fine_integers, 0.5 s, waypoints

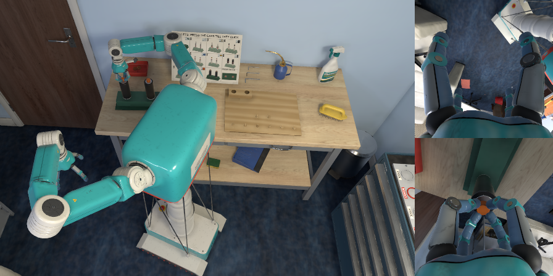R 505 -353 200, 0 0 -100, 0 100 0, 17, tips 0 -17 121, 15 0 121, 0 14 120, -15 0 121. L 291 307 391, 0 1 -100, 1 -100 -1, 126, tips 0 73 123, 73 0 123, 0 -73 123, -73 0 123. Base. Camera -418 675 1552, 21 -53 -83, -91 -40 3
50542,-35319,19964,4,31406,60,1701,0,-1669,12103,1451,0,12065,0,1372,12025,-1542,0,12068,29140,30708,39094,-31341,-133,-49,12610,0,7272,12312,7278,0,12309,0,-7279,12309,-7279,0,12309,0,0,0

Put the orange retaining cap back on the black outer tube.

50566,-35364,18939,5,31404,60,183,0,-1133,11865,449,-100,11564,-100,501,11617,-451,-100,11563,29130,30701,39097,-31340,-133,-43,12610,0,7274,12311,7281,0,12307,0,-7280,12308,-7280,0,12308,25,-1,4
